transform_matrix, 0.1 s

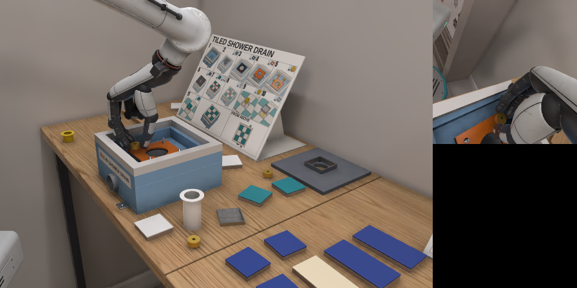R 408 -307 102, 1 -1 -100, 38 93 0, 20, tips 21 45 177, 34 86 178, 9 87 177, -14 57 94, -31 56 84. Base. Camera -486 -464 492, 91 -4 -41, -3 -100 1
matrix: -0.926 0.376 0.014 0.408 0.376 0.926 -0.007 -0.307 -0.016 -0.001 -1.000 0.102; gripper: 0.020; thumb: 0.021 0.045 0.177; index: 0.034 0.086 0.178; middle: 0.009 0.087 0.177; ring: -0.014 0.057 0.094; little: -0.031 0.056 0.084
base: 0.000 0.000 0.000

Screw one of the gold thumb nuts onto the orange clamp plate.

matrix: -0.928 0.371 -0.003 0.407 0.371 0.928 -0.004 -0.307 0.001 -0.005 -1.000 0.099; gripper: 0.013; thumb: 0.021 0.050 0.177; index: 0.034 0.082 0.178; middle: 0.009 0.084 0.178; ring: -0.014 0.057 0.093; little: -0.030 0.056 0.084
